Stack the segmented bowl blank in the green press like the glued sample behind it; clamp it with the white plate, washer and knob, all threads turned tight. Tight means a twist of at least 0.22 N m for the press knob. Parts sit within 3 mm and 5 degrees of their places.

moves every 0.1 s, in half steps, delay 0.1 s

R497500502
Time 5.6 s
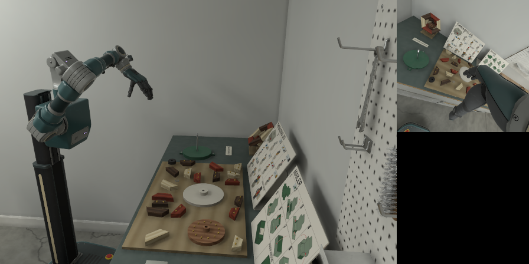C520 R431595636499600501596501471096t515488623i521606624m504606625r487607622l472604602e386558564

Rm500498500
R499500503i498500500m500481499r500489501l500498501
Ri496500500m500456485r500458494l502476507
Ri495500500m502445462r502437467l506446496
Rm502459456r503450448l507439468
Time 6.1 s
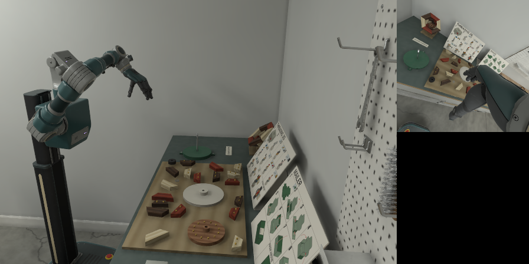C520 R431595636499600501596501471092t515488623i519605624m504583622r487590622l472597606e386558564

Ri498500500m502483469l505462455
Rl501489465
Rm500499494l500500486
Rm500500496r500500495l501500495
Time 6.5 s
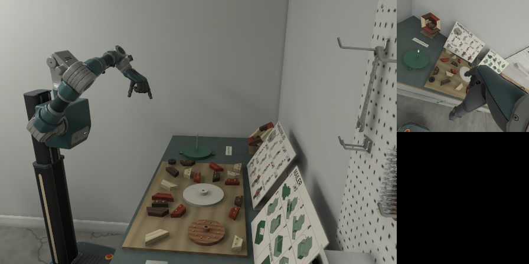C520 R431595636499600501596501471072t515488623i516605624m506544579r490540571l479538566e386558564

R497496502l501501496
R497486502r500501497l500501497e500488500
R498474501e502474499
R499464503e502462499
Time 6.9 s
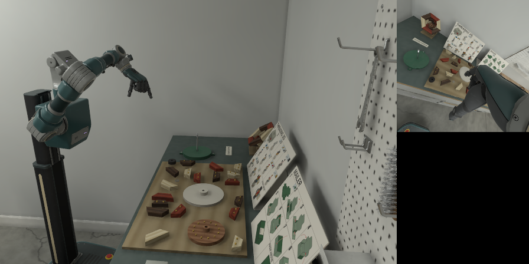C520 R431594636499600501596501471072t515488623i515605624m506544575r490540567l479539560e386557564

R499454503e500458500
R497448502e498456501
R497450502e498458501
R498456504e501460502
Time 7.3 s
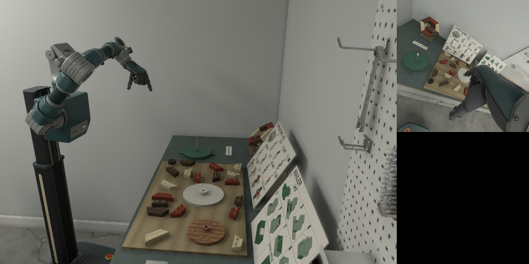C520 R431584636499600501596501471072t515488623i515605624m506544575r490540566l479539560e386548564

R499458503e503460501
R499458503e502460499
R497462502e502460499
R497460502e502460499
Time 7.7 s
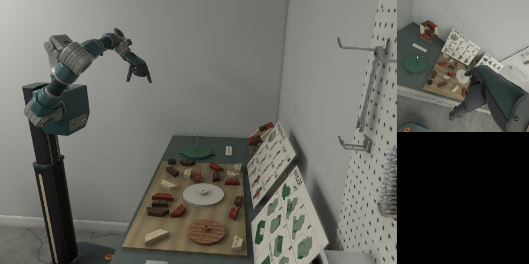C520 R431575636499600501596501471072t515488623i515605624m506544575r490540566l479539560e386539564

R498458501e502460499
R499460503e500460500
R498460504e500460500
R498460504e502460499
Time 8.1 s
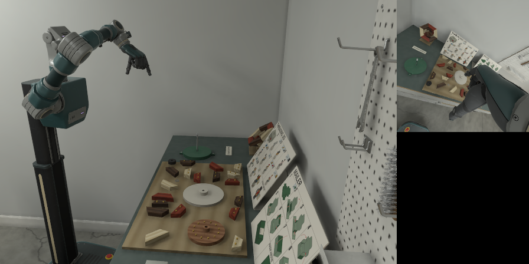C520 R431566636499600501596501471072t515488623i515606624m506544575r490540566l479539560e386530564

R497458502e502460499
R497460502e502460499
R498468504e503462498
R499480503e503472498
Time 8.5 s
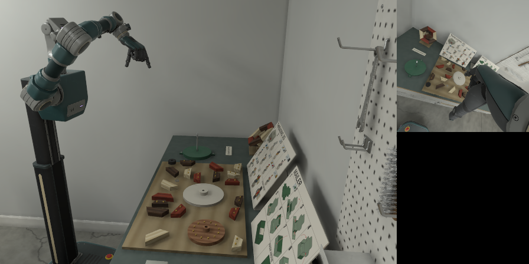C520 R431557636499600501596501471072t515488623i515606624m506544575r490540566l479539560e386521564

R499492503e502488499
hold
R497498502
hold
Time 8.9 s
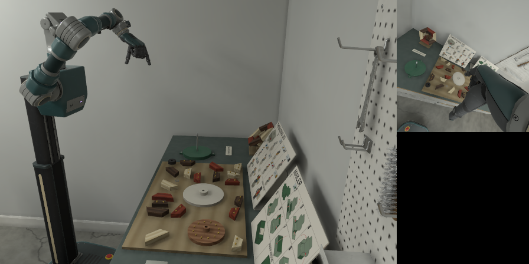C520 R431555636499600501596501471072t515488623i515606624m506544575r490540566l479539560e386517564

hold
hold
R498500504
R499504506506500501500
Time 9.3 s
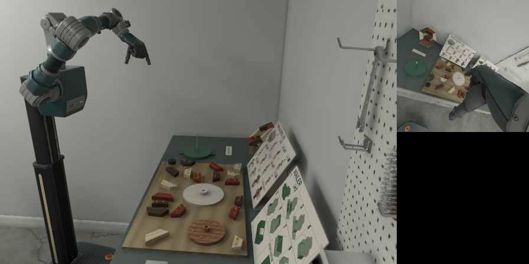C520 R431554636499600501596501471072t515488623i515606624m506544575r490540566l479539560e386517564

R499508510512502504500
R498512513517504508500
R497516518521504511500
R495520522527504514500
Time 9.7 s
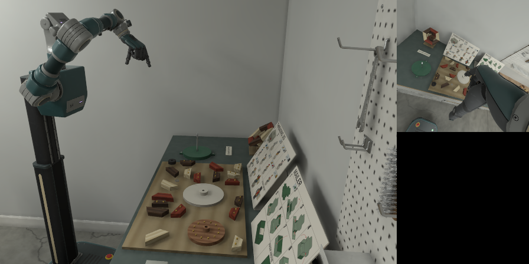C520 R431557638495599510595508470072t515488623i515606624m506544575r490540566l479539560e387519562

R492522526534508517500
R494522528540510520500
R493520530544512525500
R491518531548516529500
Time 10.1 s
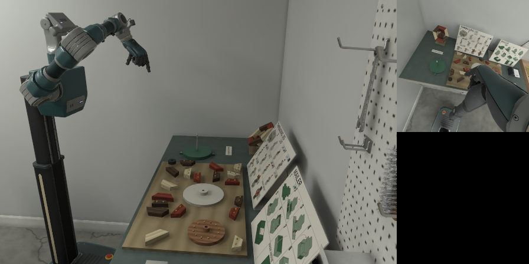C520 R429561645484591537591529469072t515488623i515606624m506544575r490540566l479539560e392526557

R489514532552520534500
R489510532555524539500
R490504530556526545500
R494496525559530553500
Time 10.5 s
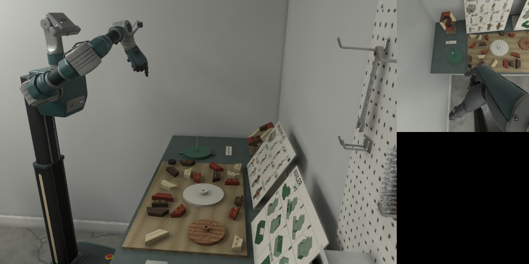C520 R427563653472563573573563474072t515488623i515606624m506544575r490540566l479539560e397539550

R500490519560534559500
R505486511562534565500
R513482502561536573500
R521480489561538580500
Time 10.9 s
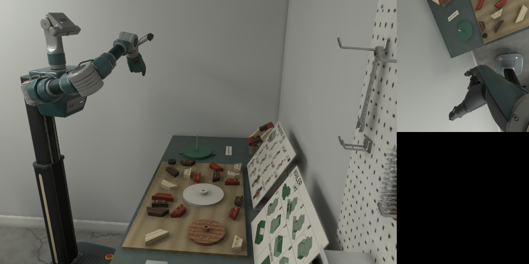C520 R428558656478510597531595498072t515488623i515606624m506544575r490540566l479539560e400556542

R531480478561538587500
R542486465561536594500
R552496451561534599500e474612466
R558508438562532603500e465618470
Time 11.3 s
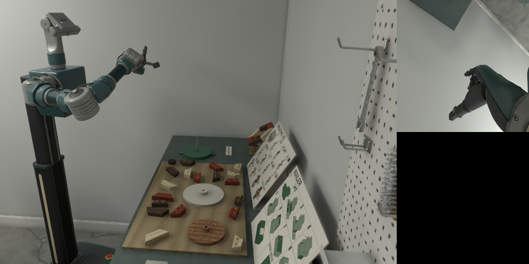C520 R438553649517462591472586542072t515488623i515606624m506544575r490540566l479539560e397576533

R563522428564530606500e454612472
R566536417565528608500e445602473
R565556408566526610500e438598475
R561574401567524609500e428596479
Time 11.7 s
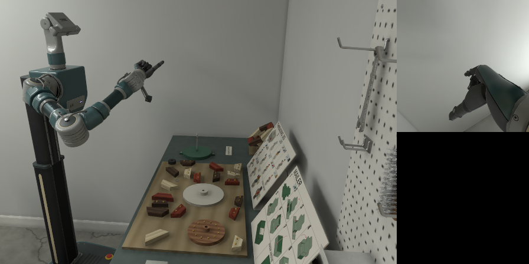C520 R454559630570461559442516580072t515488623i515606624m506544575r490540566l479539560e388599526

R554592398569522608500e423586482
R546610396573522606500e417576483
R533624397574524605500e412568487
R518636400576526599500e408558489
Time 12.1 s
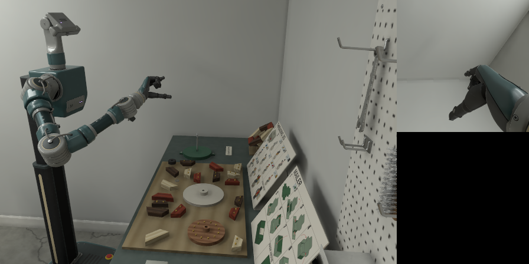C520 R466583606594506534478435573072t515488623i515606624m506544575r490540566l479539560e371617521

R503642402577528594500e407548490
R486650405576532592500e407538490
R474652408573536587500e409528490
R464646407570542579500e414520494
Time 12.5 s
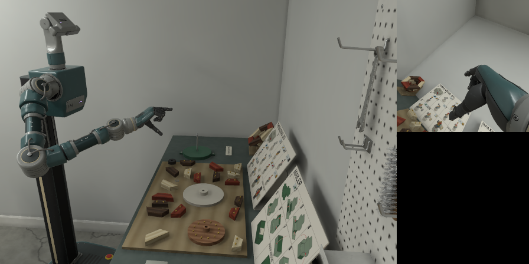C520 R465617584580551532547414521072t515488623i515606624m506544575r490540566l479539560e351627519

R458638399568550571500e418514497
R455624382561562564500
R461602357552572553500
R466574342539574540500
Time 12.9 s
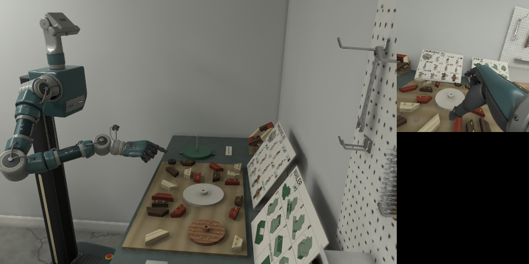C520 R454646559562571534577453458072t515488623i515606624m506544575r490540566l479539560e333631519

R471548339524570527500e467518516
R470530345515566521500e478522521
R463522356512562516500e483522522
R454518369508556514500e485520521
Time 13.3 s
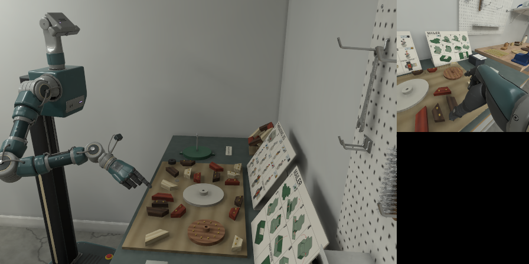C520 R447657524560578517551479417072t515488623i515606624m506544575r490540566l479539560e324635522

R447518380508552514500e487520520
R441518393509548511500e490518518
R438518407509544511500e490516518
R439518420509540511500e492514517
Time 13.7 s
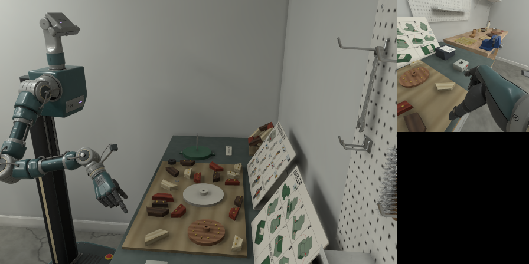C520 R434662499556583502518490402072t515488623i515606624m506544575r490540566l479539560e320639526

R440518434508536509500e493512516
R445518445507532507500e494510513
R449514456507526507500e495508510
R456512466506522506500
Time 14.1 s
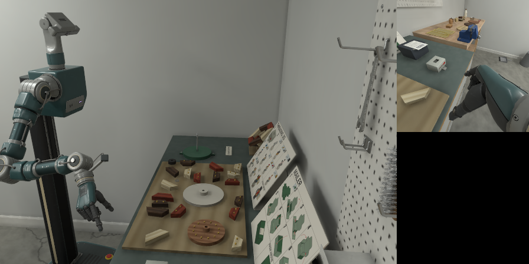C520 R421667484550586494493497400072t515488623i515606624m506544575r490540566l479539560e318641529

R464510475503518505500
R473506484502512503500
R484502493502506503500
R493500500
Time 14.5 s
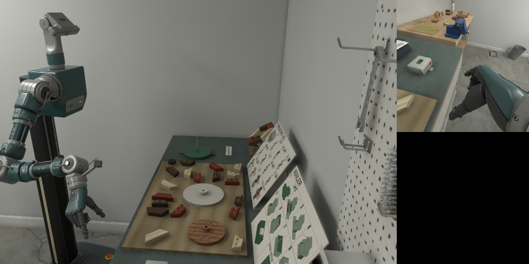C520 R414669479547588492482500402072t515488623i515606624m506544575r490540566l479539560e317642531

R498498501
hold
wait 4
R499496506
hold
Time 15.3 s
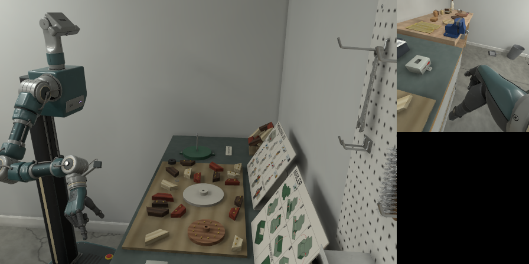C520 R413669479546588492482500402072t515488623i515606624m506544575r490540566l479539560e316642530

hold
hold
B502499502
B509495512
B520489527
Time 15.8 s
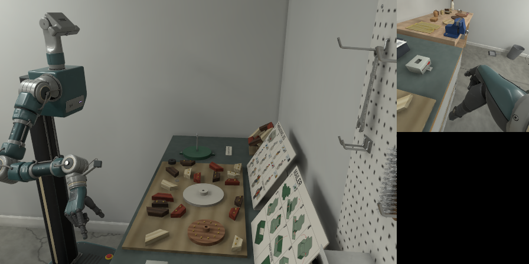C520 R413669479546588492482500402072t515488623i515606624m506544575r490540566l479539560e317642530

B532483543
B542479555
B549477563
B552475566
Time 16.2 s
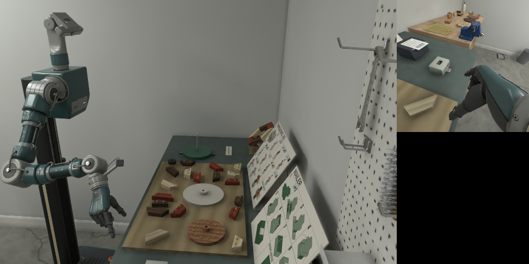C520 R440668480547588497493500400072t515488623i515606624m506544575r490540566l479539560e339642520

B551476565
B547478561
B541481553
B531484542
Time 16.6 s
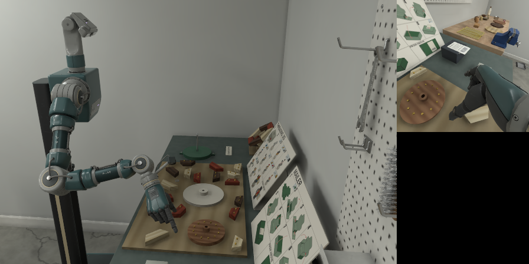C520 R487669490546589506513500401072t515488623i515606624m506544575r490540566l479539560e378642509

B520490527
B508496511
hold
hold
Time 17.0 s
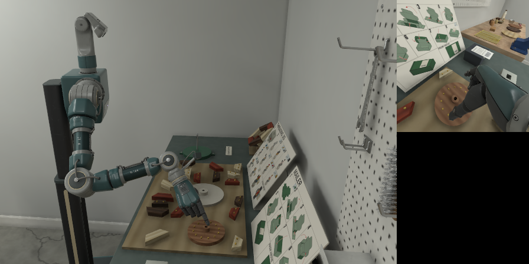C520 R507669497545589510522500402072t515488623i515606624m506544575r490540566l479539560e397642506

hold
R504502500
hold
hold
